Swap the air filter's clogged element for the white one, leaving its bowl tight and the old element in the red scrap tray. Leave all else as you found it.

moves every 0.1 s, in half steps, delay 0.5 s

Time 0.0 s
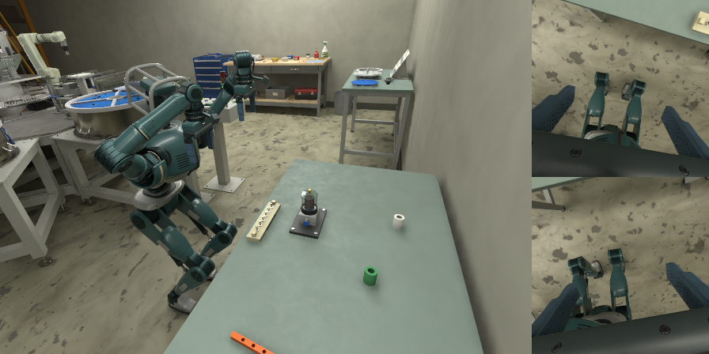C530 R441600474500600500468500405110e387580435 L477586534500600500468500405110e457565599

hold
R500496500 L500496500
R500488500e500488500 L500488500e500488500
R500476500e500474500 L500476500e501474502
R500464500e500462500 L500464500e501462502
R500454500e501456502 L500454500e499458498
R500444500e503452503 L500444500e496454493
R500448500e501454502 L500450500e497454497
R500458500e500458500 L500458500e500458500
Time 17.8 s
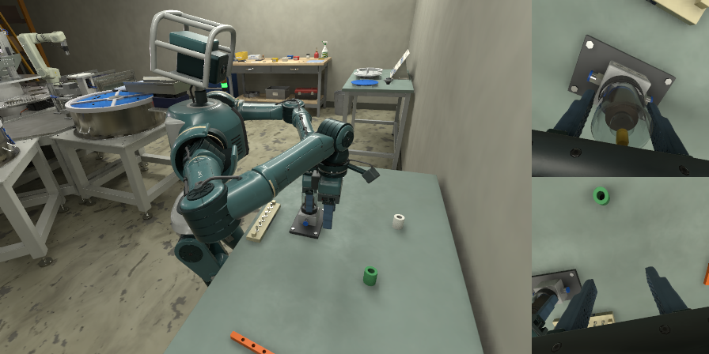C530 R536609388500600500470500405062e476569346 L532641449500600500535500594064e525580524

L499500498500496500490
L499500498500478500490
L499500498500454500490e501496497
L499498498500424500500
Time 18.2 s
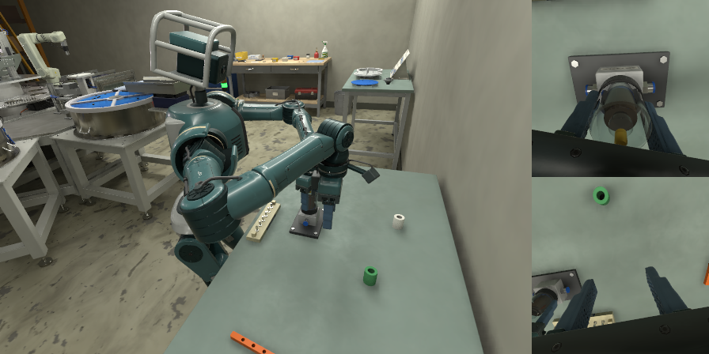C530 R536609388500600500470500405062e476569346 L532641449500600500561500580054e525580524

L499498498500400500500
L499498498500390500500e501496497
L499498496500388500500
L499498496499388498500
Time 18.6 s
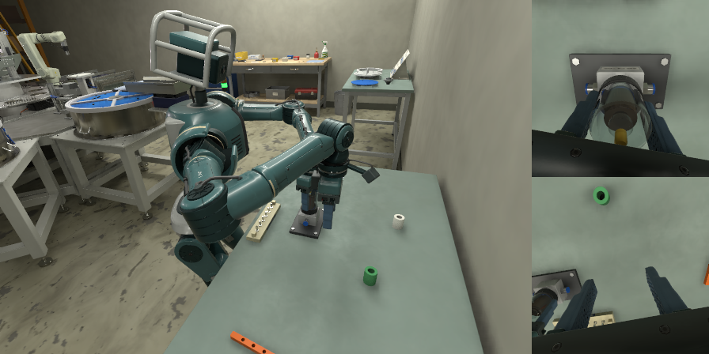C530 R536609388500600500470500405062e476569346 L532641449500600500547500588054e525580524

Re500502500 L499498496499388498500e499494498
L499498496499388498500
L499498496499388498500
L499498496501388497500e499494496
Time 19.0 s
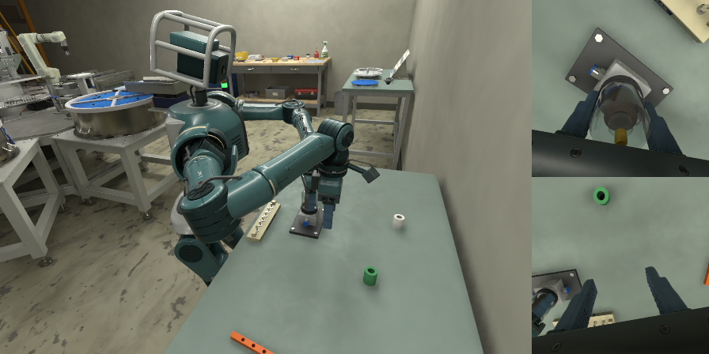C530 R536609388500600500470500405062e476569346 L532641449500600500464500593054e525580524

L499496496501390497500
L501496496501388497500
L501496496501388497500e499492496
L501496496501388497500
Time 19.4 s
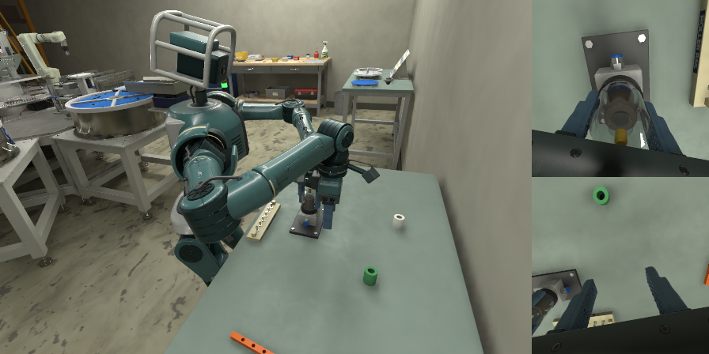C530 R536609388500600500470500405062e476569346 L532641449500600500412500547054e525580524

L501496496501388497500
L501496496501388497500e499490496
L501496496501388497500
L501496496502388499500
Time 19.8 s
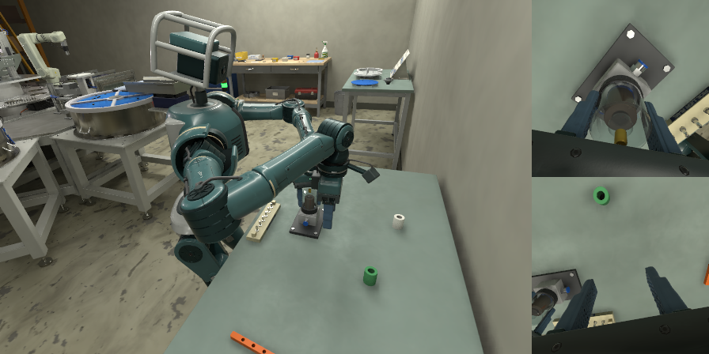C530 R536609388500600500470500405062e476569346 L532641449500600500405499469054e525579524

L501496497502388499500e499490496
L501496497502388499500
L501494497502388499500
L501494497502388499500
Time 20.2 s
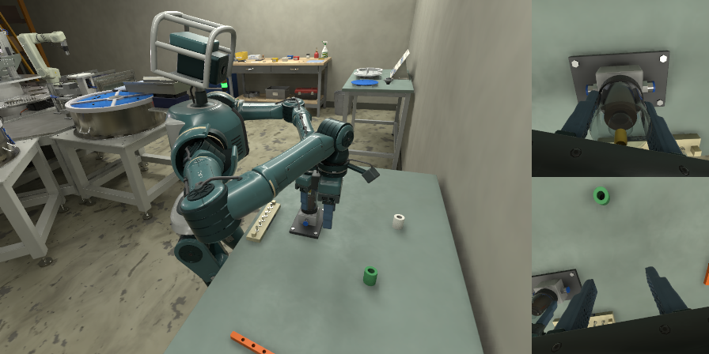C530 R536609388500600500470500405062e476569346 L532641449500600499457499410054e525578524

L501494497502392499500e499490496
L501494497502412499500
L501494497502436499500
L501494497502464499500
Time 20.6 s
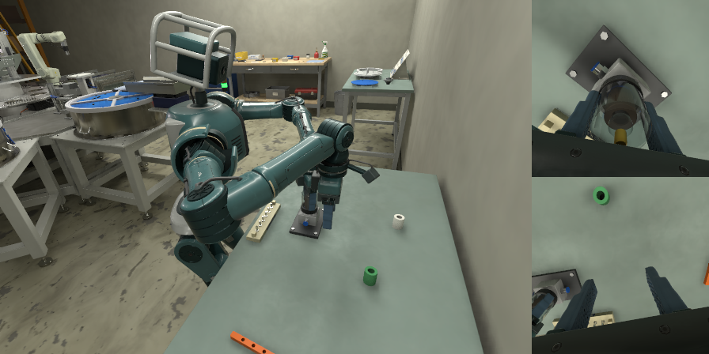C530 R536609388500600500470500405062e476570346 L532641449500600499536499407054e525577524

hold
hold
hold
L502494499502500499514
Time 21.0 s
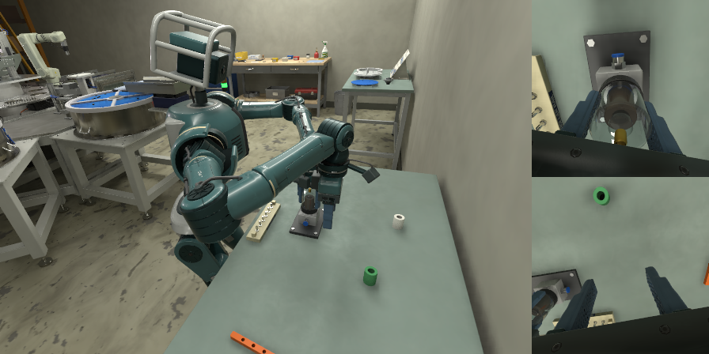C530 R536609388500600500470500405062e476569346 L532641449500600499584500446054e525577524

L502494499502500499510
L500498500
hold
L500500500500512500500
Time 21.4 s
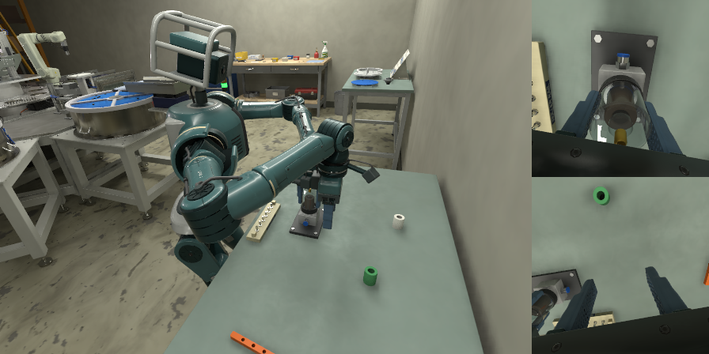C530 R536609388500600500470500405062e476569346 L532641449500600499587500451054e525577524

L500500500500532500500
L500500500501560502500
L500500500501588502500e499498498
L500500500500604500500
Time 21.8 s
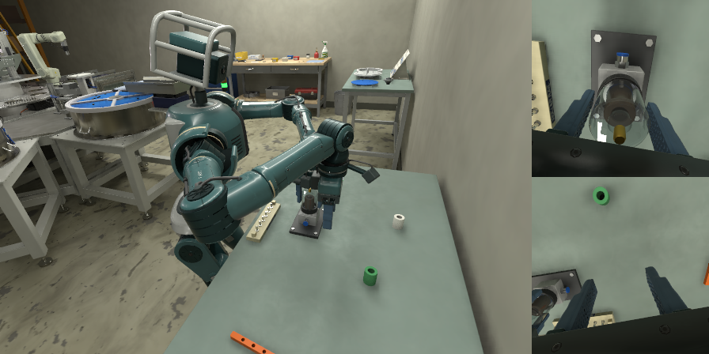C530 R536609388500600500470500405062e476569346 L532640449500600500587500451064e525576524

L498500501500610500500
L500502500500610500500
L501502502500610500500e501504502
L501500502500610500500
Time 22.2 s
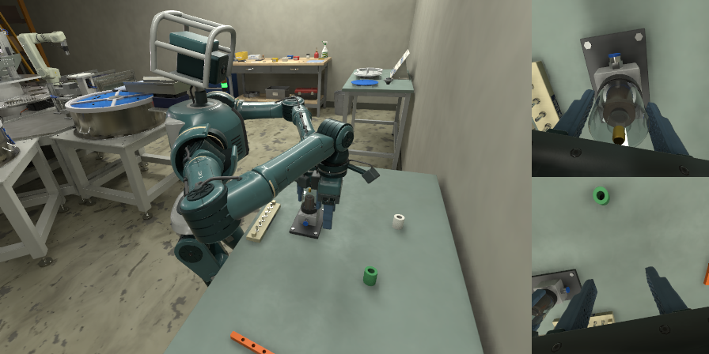C530 R536609388500600500470500405062e476569346 L532640449500600500560500420064e524577523

L500500500500610500500
L500502500501610502500e499498498
L500500500501610502500
L500500500500610500500
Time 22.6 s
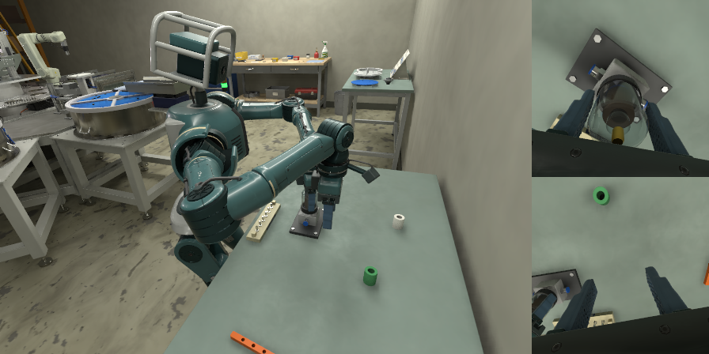C530 R536609388500600500470500405062e476569346 L532640449500600500484500401064e525578524

L500500500500610500500
L500502500500610500500
L500500500500610500500e500500500
L500500500500608500500
